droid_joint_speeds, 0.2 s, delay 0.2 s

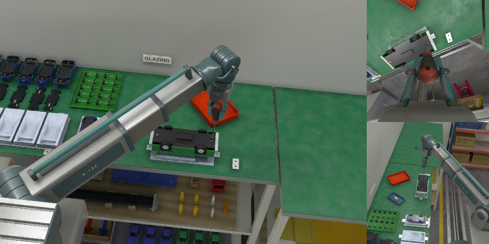R joints 48 104 107 121 0 -104 156, 495 -497 229, 1 0 -100, -40 -91 0, 28. Torso joints 599. Base. Camera -562 -425 1337, 67 2 -74, 9 -99 5

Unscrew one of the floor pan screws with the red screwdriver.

[-0.01, 0.00, -0.002, -0.004, 0.01, 0.00, -2.21, 0.76, 0.000, 0.000, 0.000, 0.00]
